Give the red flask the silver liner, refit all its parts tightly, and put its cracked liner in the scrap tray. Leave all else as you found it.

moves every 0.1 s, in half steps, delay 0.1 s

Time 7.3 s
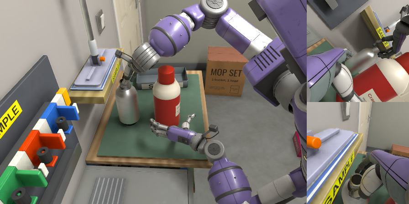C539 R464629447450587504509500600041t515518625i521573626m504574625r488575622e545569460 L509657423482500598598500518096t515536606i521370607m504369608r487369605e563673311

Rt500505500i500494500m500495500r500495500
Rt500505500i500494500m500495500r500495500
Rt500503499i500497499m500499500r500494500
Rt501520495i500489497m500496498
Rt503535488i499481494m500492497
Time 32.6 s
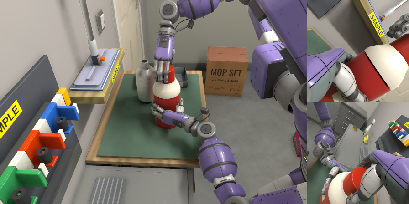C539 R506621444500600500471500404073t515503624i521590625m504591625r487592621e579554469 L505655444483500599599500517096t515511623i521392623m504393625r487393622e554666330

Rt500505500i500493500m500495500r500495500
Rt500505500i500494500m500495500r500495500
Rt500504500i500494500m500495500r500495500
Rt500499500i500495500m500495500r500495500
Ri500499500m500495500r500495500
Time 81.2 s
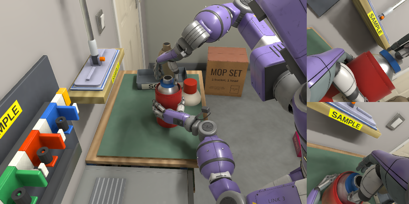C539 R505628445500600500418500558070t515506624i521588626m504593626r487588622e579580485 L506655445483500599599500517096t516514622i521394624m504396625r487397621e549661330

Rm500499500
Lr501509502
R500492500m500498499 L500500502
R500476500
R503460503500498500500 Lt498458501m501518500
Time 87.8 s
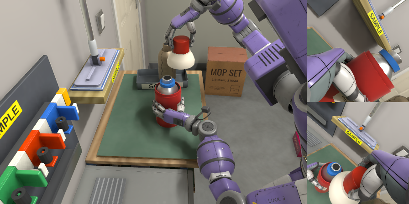C539 R519601463501600501400501492054t516512624i521581625m503582625r487575621e591605491 L506655445483500599599500517096t515512623i521393624m504394625r488394622e549661330

R439508422498478500500
R448516433499480502500
R467540457499478502500
R488560484498478500500
R500564500500482500500
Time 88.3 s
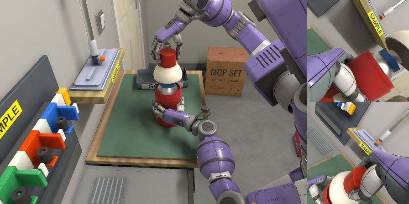C539 R507607446500600500404501472054t514512624i521581625m504583625r487576621e582596489 L506655445483500599599500517096t515512623i521393624m504394625r487394622e549661330

R500552502500486502500
R500530500
R500510500498498500500
hold
hold
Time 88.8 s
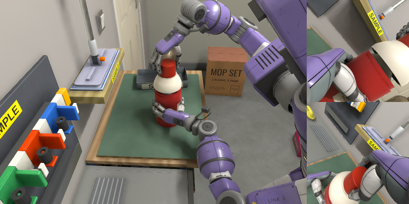C539 R507616447500600500407500464054t514512624i521581625m504583625r487576621e586602490 L506655445483500599599500517096t515512623i521393624m504394625r487394622e549661330

R500504500t503543487
R500510498
R500514498
R500514500
R502512500
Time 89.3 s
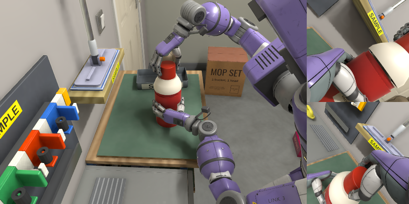C539 R507619446500600500407500464054t515512624i521581625m504582625r487576621e586602490 L506655445483500599599500517096t515512623i521393624m504394625r487394622e549661330

R502512500
hold
R500502500
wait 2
R498502500502540500500
R498502500501580498500
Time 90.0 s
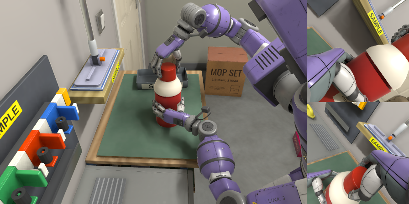C539 R507620446500600500407500464054t515512624i521581625m504582625r487576621e587603490 L506655445483500599599500517096t515512623i521393624m504394625r487394622e549661330

R496502499500600500500
R496502499500600500500
R496502501500602500500
R497502503500600500500t504543487m500484496e430446474
R497502503500600500500
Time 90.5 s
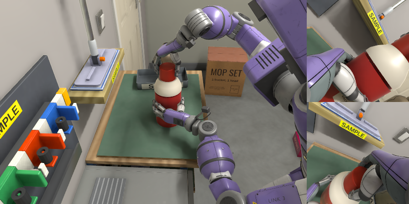C539 R506621447500600500410500545054t514512624i521580625m504582625r487575621e578594488 L507655445483500599599500517096t515512623i521393624m504394625r487395622e549661330

R496504501500598498500e430432458 Lt499465502m501522501r500512502
R498504500500600498500e442412449
R499502502500600500500e454404439
R501502504500602500500e462402431
R501502504500600498500e469404423
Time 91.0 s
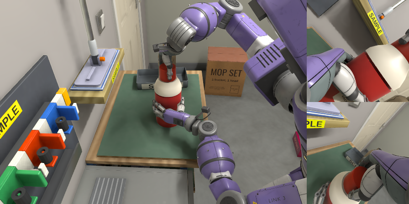C539 R505621447500600500489500599054t515512624i521581625m504582625r487575621e560570473 L506655445483500599599500517096t515512623i521394624m504394626r487395622e549661330

R501502504500602498500e471414418
R501502504500602500500
R503502503500602502500
R503502503500600500500
R503502503500600500500
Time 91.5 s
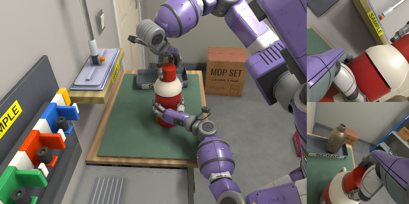C539 R506621448500600500572500569054t515512624i521580625m504582625r487575621e552560459 L507655445483500599599500517096t515513622i521394624m504395626r487395622e549661330

R504502501500600500500
R504502501500602500500
R504502501500600500500e502518518
R504502499500598500500
R504502499500600500500
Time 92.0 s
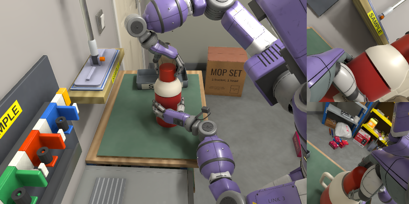C539 R506621449500600500599500486054t515512624i521580625m504582625r487575621e551563461 L506655445483500599599500517096t515513623i521394624m504395626r487395622e549661330

R504502499500602502500
R503502497500600502500
R503502497500600500500e562508549
R503502497500600500500
R501502498500600500500
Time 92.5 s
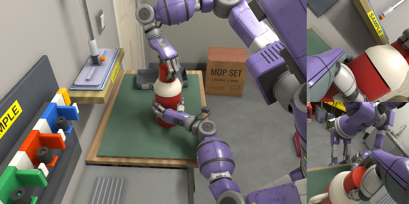C539 R507621448500600500556500417054t515512624i521580625m504582625r487575621e561564469 L506655445483500599599500517096t515512623i521394624m504394626r487395622e549661330

R501502496498592500500
R501500498498558500500
R500500500500524500500
Rt505543487
hold
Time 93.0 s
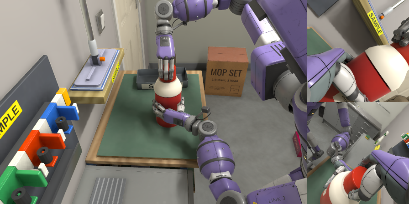C539 R508621448500600500497500400054t515512624i521580625m504582625r487575621e576564477 L507655445483500599599500517096t515512623i521393624m504394626r487395622e549661330

R500502500t503534493i499480497m500488498r500496499
Rt500512499i500493500m500496500r500499500
Rt499500500i500501500m500501500r500501500
Rt499499500i500501500m500501500r500502500
Rt499499500i500502500m500502500r500503500
Rt500499500i500502500m500502500r500503500 Lt498464502i500526505r501512503
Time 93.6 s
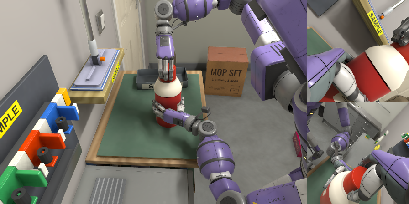C539 R507621447500600500497500400059t516509624i522582626m503584625r487576621e576564476 L506655445483500599599500517096t515512623i521393624m504394626r487395622e549661330

Rt500495499i500505500m500506500r500507500
Rt500490499i500510500m500510500r500513500
Rt500488500i499514500m500514500r500516500
Rt500487500i499513500m501516500r501514500
Rt500492500i500507500m501509500r501510500
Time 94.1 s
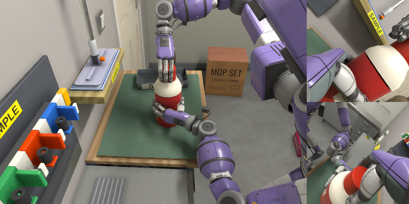C539 R507622448500600500497500400090t515495624i521599626m504601626r487595622e576564476 L506655445483500599599500517096t515512623i521393624m504394626r487395623e549661330

Rm500502500r500507500
R500500500500494500500m500498500
R500500502500460500500m500498500
R500500502500422500500
R499500502500402500500
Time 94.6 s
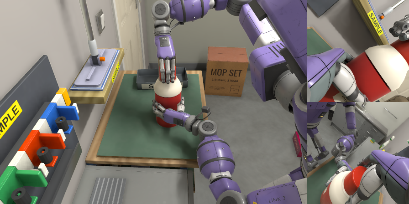C539 R508621448500600500516500401095t515491624i521601626m504602626r487602622e573564476 L507655445483500599599500517096t515512623i521393624m504394626r487395623e549661330

R497500503500396500500
R497500503500396500500
R496500501500398500500
R496500501500400500500
R496500501502400500500
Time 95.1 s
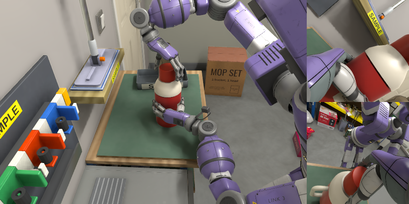C539 R507621449500600499589500454095t515491624i521601626m504602625r487602622e555564465 L506655445483500599599500517096t515512623i521393624m504394626r487395623e549661330

R498500500502398500500
R498500499500398500500
R496500499500400500500
R495500497500398500500
R497500497500398500500
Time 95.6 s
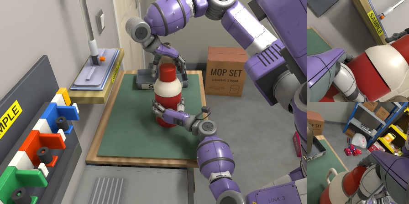C539 R506621449500600500590500543095t515491624i521601626m504602625r487602622e550561459 L506655445483500599599500517096t515512623i521393624m504394626r487395623e549661330

R498500499498398500500e529498524
R499498496498398500500e539492525
R499500496500400500500e548488525
R501500496500398500500
R501500496500400500500
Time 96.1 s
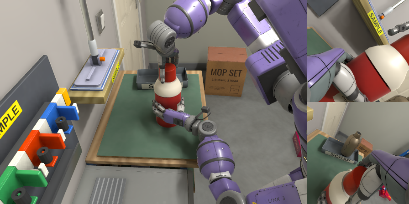C539 R505621448500600500519500598095t515491624i521601626m504602625r487602622e559559464 L506655445483500599599500517096t515512623i521394624m504394626r487395623e549661330

R501500498500400500500
R501500498500398500500
R501500498500400500500
R503500497500400500500
R503500497500398500500
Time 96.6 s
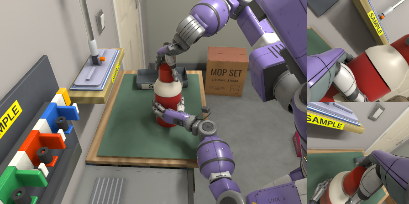C539 R505621447500600500433500574095t515491624i521601626m504602625r487602622e575570479 L506655445483500599599500517096t515512623i521394624m504394626r487395623e549661330

R504502499500398500500
R504502499500400500500
R504504499500404498500
R502512500500424500500
R502522501500446500500
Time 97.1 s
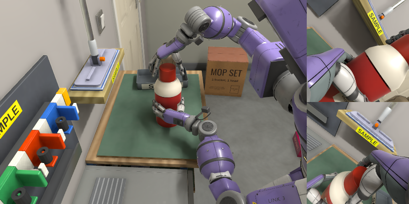C539 R506622446500600500400500494095t515491624i521601626m504602625r487602622e585601490 L506655445483500599599500517096t515512623i521394624m504394626r487395623e549661330

R502526501502460500500e504536499
R502524500502466500500e504524499
R500514500500478500500e502514500
Re504504501
hold
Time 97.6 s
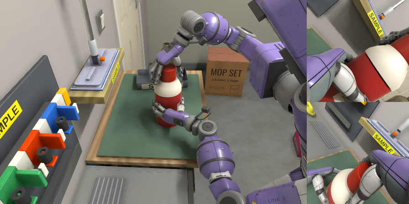C539 R506627446500600500407500464095t515491624i521601626m504602625r487602622e586612490 L506655445483500599599500517096t515512623i521394624m504394626r487395623e549661330

hold
Rt500504501m500498500r500497500
Rt500507501i500498500m500496500r500495500
Rm500495500r500495500
Rt500504500i500497500m500495500r500495500
Rt500502500i500497500m500495500r500495500
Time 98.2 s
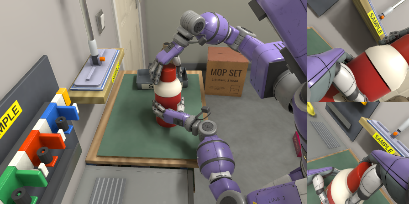C539 R507627446500600500407500464086t515498625i521599626m504598625r487598622e586611490 L506655445483500599599500517096t515512623i521393624m504394626r487395623e549661330

Rt500503500m500495500r500495500
Ri500498500m500495500r500495500
Rt500503500i500498500m500495500r500495500
Rm500495500r500495500
Rt500502500i500498500m500495500r500495500
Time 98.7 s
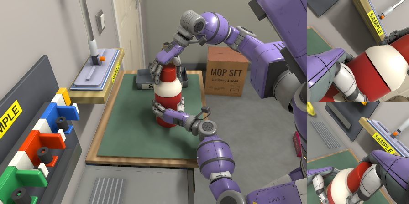C539 R507627446500600500407500464076t515502625i521595626m504591625r487590622e586611490 L506655445483500599599500517096t515512623i521394624m504394626r487395623e549661330

Rt500502500m500501500r500495500
Rt500498500i500498500m500501500r500495500
Rr500495500
Ri500498500r500495500
Rt500498500r500501500
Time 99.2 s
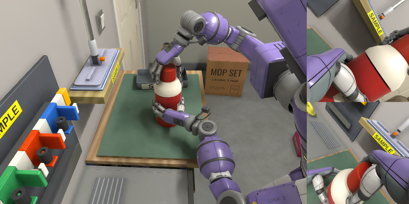C539 R506627446500600500407500464076t515500625i521591626m504590626r487581622e586611490 L506655445483500599599500517096t515512623i521394624m504394626r487395623e549661330

Ri500498500r500501500
Rt500498500
Ri500498500
Rt500498500
hold
Rt500498500i500498500
hold
Ri500502500r500503500
Rt500517502i500493500m500495500
Rt500515502i500494500
Rt500509501i500496500m500497500r501500500
R500502500500502500500t500505500i499495500m500496499r500498500
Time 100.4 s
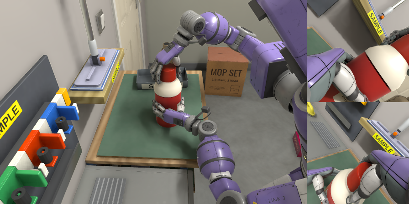C539 R507627446500600500407500464070t515503626i521588626m504589626r487586622e586611490 L506655445483500599599500517096t515512623i521394624m504394626r487395623e549661330

R500506500500514500500
R500508500500530500500
R498508500501558498500t501503500i500497500m500497500
R498508500501582498500t502502500i500498500m500498500
R498506500500594500500
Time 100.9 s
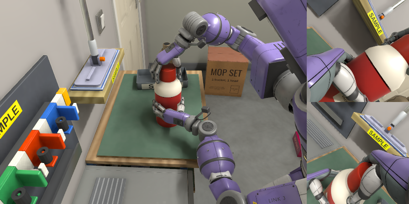C539 R506627446500600500401500486071t514502625i521588626m504589625r487584622e586609490 L506655445483500599599500517096t515512623i521394624m504394626r487395623e549661330

R498506500500596500500
R499506502500594498500
R499506502500598498500e445366452
R499506502500598498500
R499506502500594498500
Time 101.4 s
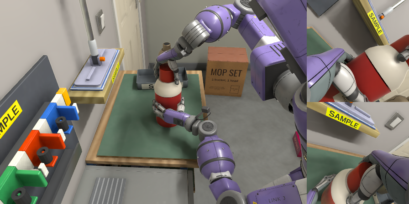C539 R505627447500600500424500565072t515502625i521588626m504589625r487584622e578579484 L507655445483500599599500517096t515512623i521394624m504394626r487395623e549661330

R499506502500596500500
R500506502500598500500
R500506502500598498500
R500506502500596498500e440484451
R500506502500594498500
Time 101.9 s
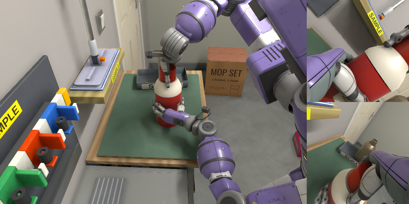C539 R505628448500600500501500600072t515502625i521588626m504589625r487584622e562561468 L507655445483500599599500517096t515512623i521394624m504394626r487395623e549661330

R502506501498596499500
R502506501498598500500
R502506501500598500500
R502506501500596500500
R502506500498594500500
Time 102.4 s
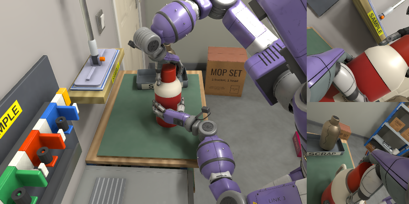C539 R506628449500600500576500565072t515502625i521588626m504589625r487584622e551561460 L506655445483500599599500517096t515512623i521394624m504394626r487395623e549661330

R504506501498598500500
R504506499500598500500
R502506500500596500500e512518524
R502506500500598502500
R502506500499596502500
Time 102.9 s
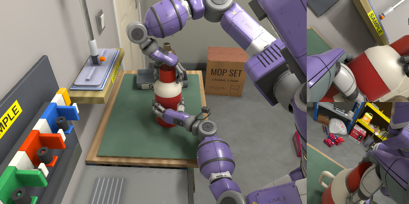C539 R507628449500600500599500484072t515501625i521588626m504589625r487584622e550565461 L506655445483500599599500517096t515512623i521394624m504394626r487395623e549661330

R502506500498592500500
R500512500500574500500
R500520500500554500500
R500520498500556502500 Li500526505m500522501r502512502
R500516500500564502500t502504501i499497500
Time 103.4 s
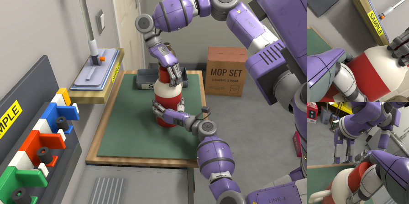C539 R508629448500600500565500424075t515500625i522589625m504590625r487584622e558566469 L506655445483500599599500517096t515512623i521393624m504394626r487394623e549661330

R498512500500568500500t503506501
R496512501500570500500
R498510500502570500500
R498508500502566500500e557502523
R498508500500544502500t505507501r500499500
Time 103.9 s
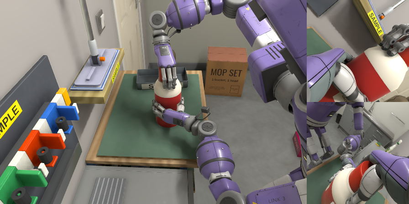C539 R508630447500600500514499401079t514497624i522591625m505592625r487586622e571567476 L506655445484500599599500516096t515512623i521393624m504394626r488395622e549661330

R497508503500520502500
hold
hold
R499504504t501506501i499497500m499496500r500499500
R499502504t500502500i500499500m500499500r500499500
R499502502t500499500i500501500m500501500r500501500
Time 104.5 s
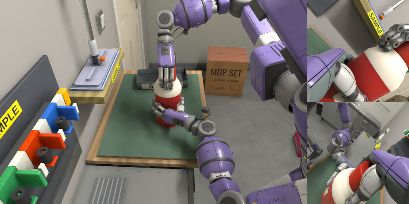C539 R508630447499600499495499400079t516497624i522591625m505592625r487586622e576567478 L506655445484500599599500516096t515512623i521393624m504394626r488395622e549661330

R499500502502500500500t500498500i500501500m500501500r500502500
R499490502502486500500t500498500i500502500m500502500r500503500
R499480502502470500500t500497500i500502500m500502500r500503500
R499484502500454500500t500497500i500504500m500504500r500504500
R499496502500444500500t500499500i499507500m500504500r500509500
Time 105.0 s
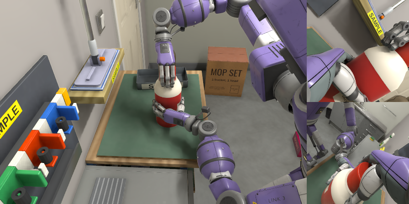C539 R507627448500600500515500401088t516493624i522595625m505596625r487590622e571566476 L507655445483500599599500517096t515512623i521394624m504394626r488395622e549661330

R499502502500438500500t499501500i499505500r500510500
R499502502500436500500
R499502502502436500500
R498502500502440500500
R500500500500462500500
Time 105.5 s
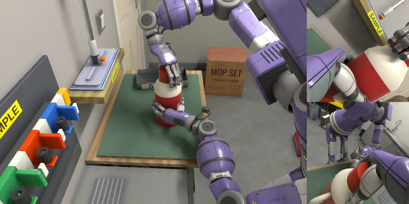C539 R507627449500600500562500422091t515494624i521600625m505599625r487600622e561566471 L506655445483500599599500517096t515512623i521394624m504394626r488395622e549661330

R500500500m499501500
hold
Lt499464502r500512502
Rt500503500i500496500m500496500r500497500
Rt500505500i500494500m500494500r500495500
Rt500505500i500494500m500494500
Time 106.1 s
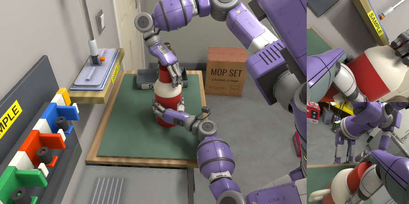C539 R507627449500600500570500429089t515495624i521598625m504599625r487599622e557566469 L506655445483500599599500517096t515512623i521394624m504394626r487395622e549661330

Rt500505500i500494500m500494500r500495500
Rt500505500i500494500m500495500r500495500
Rt500505500i500494500m500495500r500495500
Rt500505500i500494500m500495500r500495500
Rt500501500i500498500m500500501r500494500
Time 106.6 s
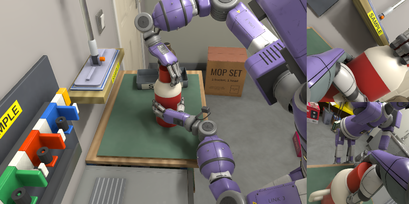C539 R507627449500600500570500429071t515503624i521588625m504590625r487590622e557566469 L506655445483500599599500517096t515512623i521394624m504394626r487395622e549661330

Rt500516500i499491500m500496500r500494500
Rt501533496i499482499m500491499
Rt503545491i499474497m501486498
Rt502543492m501486498
R500502498500502500500t502543490i499471496m501483497r500496500
R501512498500514500500
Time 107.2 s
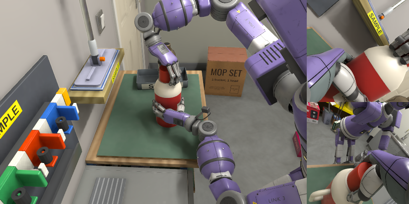C539 R507627449500600500570500428066t516507625i521587625m504589625r487584622e557566469 L506655445483500599599500517096t515512623i521394624m504394626r487395622e549661330

R501522498500530500500t502544490r501494499
R500524500500546500500
R498522499500556500500i498474496m499485498r501494499
R498522499500564500500
R496520499500560500500
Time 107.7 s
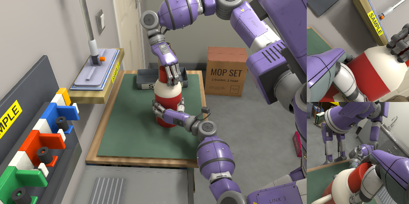C539 R508628448499600500547500412066t508505624i523585625m505588625r488583621e563567473 L506655445484500599599500516096t515512623i521393624m504394626r487395622e549661330

R494520500500540500500
R492520502502520500500t511546491i497476497r500494500
R492520502
hold
R493520504502508500500
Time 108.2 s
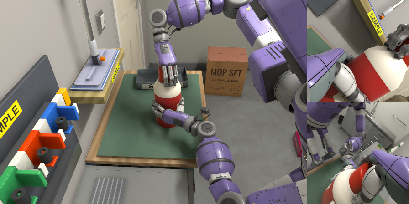C539 R508628447500600499523499403065t503506623i524583625m505588625r488585621e570567476 L506655445485500599599500515096t515512623i521393624m503394626r487395622e549661329

R492520502502520500500
R492520502502534500500
R492520502502540500500
R492522502502540500500r500494500 Lt497464502i500527506r502512502
R491522504502530500500
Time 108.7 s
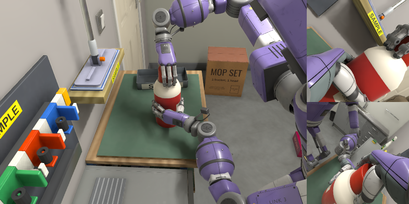C539 R509628447500600499509499400064t498506622i526581625m506589625r488586621e573567477 L506655444485500599599500515096t515511623i521393624m503394626r487395622e548661329

hold
R489522505504512501500t520544493r500494500
hold
hold
R489512507504496501500t516534497i496485498m498488499r499495500 Lt497473503i500522505m501516501r501508502
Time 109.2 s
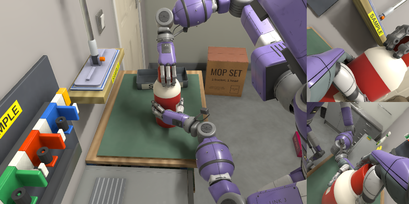C539 R509628447500600498500498400063t495507621i526580625m507589625r488587622e576567478 L506655444485500599599500515096t515512623i521392623m503395626r487396622e548661328

R489502507504480501500t505512501i498495500m499496500r500498500 Lt499491502i500507503m500505501r500503501
R491502504504472501500t499500500i500501500m500501500r500501500 Lt500501500i499500500m500499500r500499500
R494502501504468501500t497499499r500502500 Li500499500m500499499r500499499
R497502503502466501500t496499499i500501500m501502500r500503500 Lt499500500i500499499m500498499r500498499
R496502501502466500500t498499499i500501500m500503500r500503500 Lt500501500i500498499m500498499r500498498
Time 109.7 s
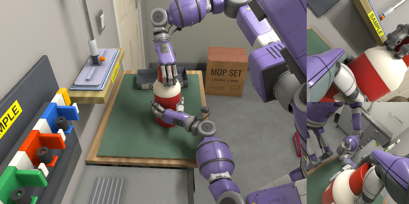C539 R508627448500600499521499402068t497503622i527583625m506590625r488588622e570567476 L506655445483500599599500517096t515515622i520389622m503393626r487394622e549661330

R496502501502478500500t502495500i499506500m500506500r500506500 Lt500504499i500493496m500495497r500494497
R498500500t511492502i497514500m499511500r500511500 Lt500511494i500489492m500489493r500491495
R500484502500508500500t514489502i496520499m498513500r500511500 Lt501515490i500489489m501486490r500488492
R502466501500518500500t513489501i495517498r500511500 L501502498t500514490i501485486m501486489r500483487
R500448500500526500500t509493500i497507499 L503500479t499509492i501490491m501489491
